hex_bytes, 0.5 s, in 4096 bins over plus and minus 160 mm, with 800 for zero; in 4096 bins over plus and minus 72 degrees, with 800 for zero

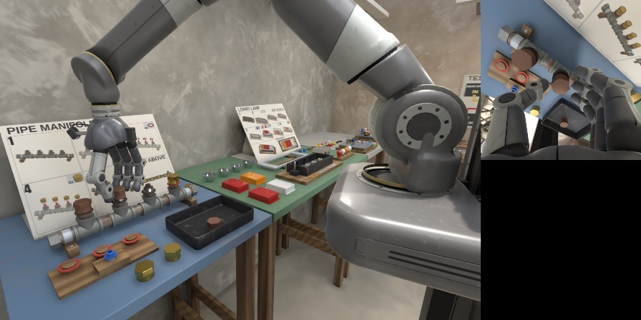R -311 234 580, 0 100 0, 16 0 99, 44, tips 0 -35 176, 30 33 178, 0 33 179, -30 33 178. Base. Camera 1199, 0 27 96, 100 1 0

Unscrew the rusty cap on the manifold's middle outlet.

8048038068077FDE59CA180084F8018007BE8018007BD8018007B2801800800800
